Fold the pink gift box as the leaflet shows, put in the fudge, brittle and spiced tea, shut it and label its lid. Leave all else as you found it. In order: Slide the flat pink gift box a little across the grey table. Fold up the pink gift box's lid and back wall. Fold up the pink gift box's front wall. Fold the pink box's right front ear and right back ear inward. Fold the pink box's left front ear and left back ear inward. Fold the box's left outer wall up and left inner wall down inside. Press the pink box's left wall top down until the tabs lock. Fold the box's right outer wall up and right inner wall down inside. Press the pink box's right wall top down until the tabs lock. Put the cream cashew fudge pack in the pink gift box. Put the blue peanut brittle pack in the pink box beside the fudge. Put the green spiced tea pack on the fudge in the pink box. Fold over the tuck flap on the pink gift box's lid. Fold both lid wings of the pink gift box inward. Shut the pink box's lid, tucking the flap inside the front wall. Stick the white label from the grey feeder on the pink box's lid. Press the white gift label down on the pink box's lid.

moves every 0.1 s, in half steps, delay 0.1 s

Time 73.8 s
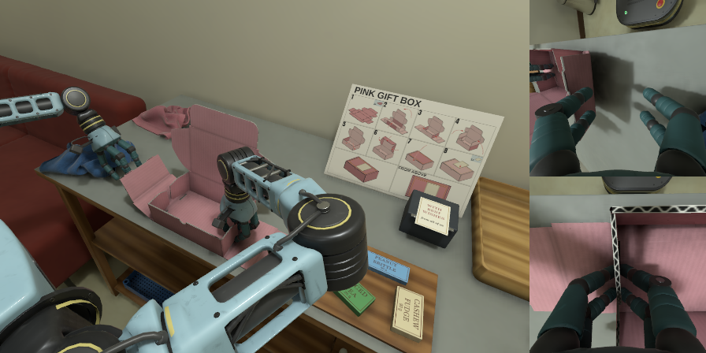C539 R492648371500600501412500547000t517495631i519507631m481507630r481493630e525572305 L407636415552581472429559538066t519541631i519459631m481460631r481541631e324586377

hold
hold
L526486485498500496500
L550474472497500492500
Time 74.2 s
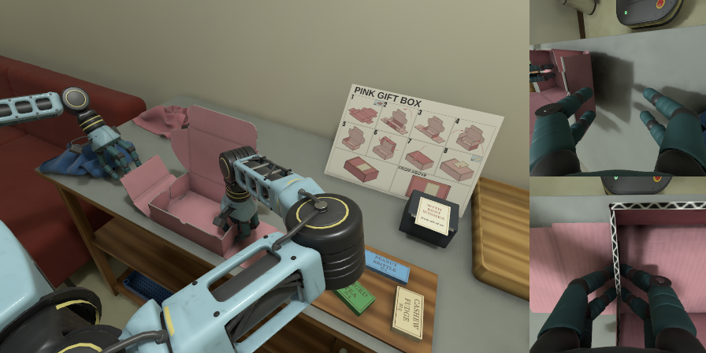C539 R492648371499600500412499547000t517495631i519507631m481507630r481493630e524572305 L407636415552581472429559538066t518541631i519459631m481460631r481541631e325586377

L568468464493500484500
L574470460490500478500e515504510
L579476457486500470500e513506509
L582484457482500466500
